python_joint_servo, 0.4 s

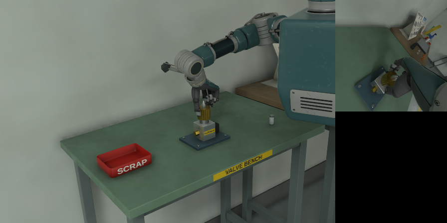R joints 81 46 -97 110 64 -114 155, 471 -226 115, 0 0 -100, -2 -100 0, 43, tips 15 19 124, 24 76 125, 6 77 125, -10 40 66, -21 40 59. Torso joints 767. Base. Camera -107 854 604, 52 -77 -37, -84 -54 -6
arm.servo_j([1.406, 0.805, -1.693, 1.926, 1.110, -1.982, 2.706])
arm.gripper.move(0.043)
arm.move_thumb(0.015, 0.019, 0.124)
arm.move_index(0.024, 0.076, 0.125)
arm.move_middle(0.006, 0.077, 0.125)
arm.move_ring(-0.010, 0.040, 0.066)
arm.move_little(-0.021, 0.040, 0.059)
torso.move(0.767)
base.move(0.000, 0.000, 0.000)

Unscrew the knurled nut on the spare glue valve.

arm.servo_j([1.406, 0.802, -1.691, 1.920, 1.119, -1.987, 2.708])
arm.gripper.move(0.023)
arm.move_thumb(0.016, 0.037, 0.121)
arm.move_index(0.023, 0.067, 0.124)
arm.move_middle(0.007, 0.066, 0.123)
arm.move_ring(-0.010, 0.040, 0.065)
arm.move_little(-0.021, 0.039, 0.058)
